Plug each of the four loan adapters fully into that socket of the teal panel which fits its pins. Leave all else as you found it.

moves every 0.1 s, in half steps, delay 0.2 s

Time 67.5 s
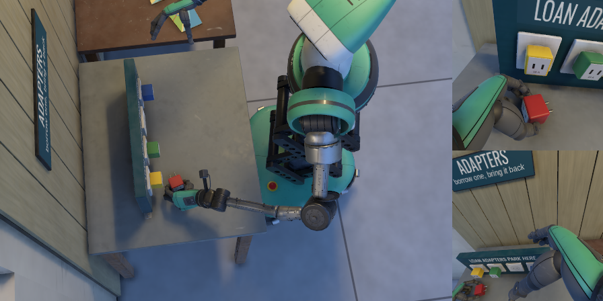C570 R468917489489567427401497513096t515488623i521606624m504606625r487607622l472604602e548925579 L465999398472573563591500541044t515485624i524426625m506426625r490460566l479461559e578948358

Lr500500497l501500497
Lt501478496i499512498m499512497r500500497l501499498
Ll501499498
Lr500500497l500500498
L499496502t502478495i499511498m500511497l500500498
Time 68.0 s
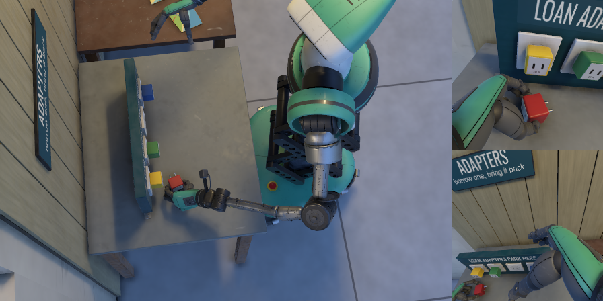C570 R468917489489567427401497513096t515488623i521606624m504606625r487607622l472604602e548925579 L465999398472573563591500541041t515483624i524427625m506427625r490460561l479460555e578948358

L500476509r500499497l500500498
L501454523500498496500
L500442557500490475500r500499498l500499498e495522520
L497440588498478455500e461540538
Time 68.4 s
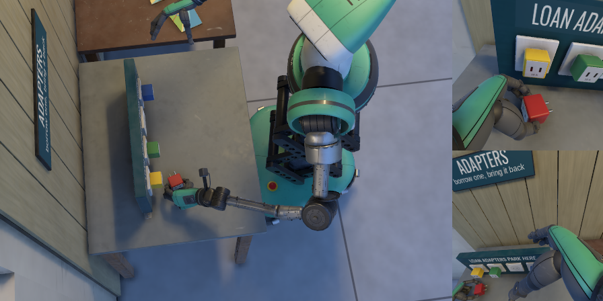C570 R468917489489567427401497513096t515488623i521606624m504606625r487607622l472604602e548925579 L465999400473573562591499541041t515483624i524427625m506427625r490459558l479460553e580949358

L495446607489460450500r500499499e431562567
L495456616481446457500e408572599
L493464620475434475500e401568628
L492470621473426492500r499499499l500499499e405554649
